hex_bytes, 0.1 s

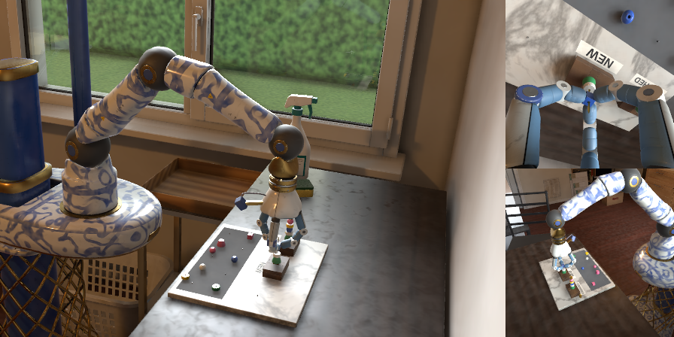R 93 660 1149, 0 100 0, 31 0 95, 12, tips 0 -14 131, 12 7 132, -12 7 132. Base. Camera 731, 2 38 93, 100 -6 0

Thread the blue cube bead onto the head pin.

7FF7FF828800800800ED88007F38018198078077E380A80C800800800
